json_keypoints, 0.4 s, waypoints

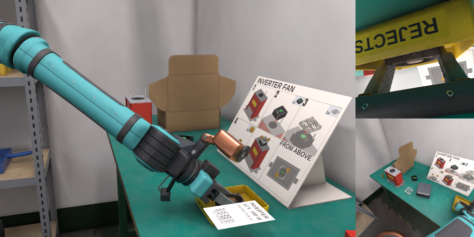R 466 -617 25, 61 -47 -63, 61 80 0, 59. Camera -136 -1016 411, 70 67 -25, 69 -72 0
{"arm": {"points": [391.8, -559.9, 100.5, 441.6, -648.0, 24.8, 489.6, -585.1, 24.4]}}

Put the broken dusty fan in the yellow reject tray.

{"arm": {"points": [391.4, -560.2, 98.3, 437.5, -653.1, 22.6, 492.8, -580.5, 22.2]}}
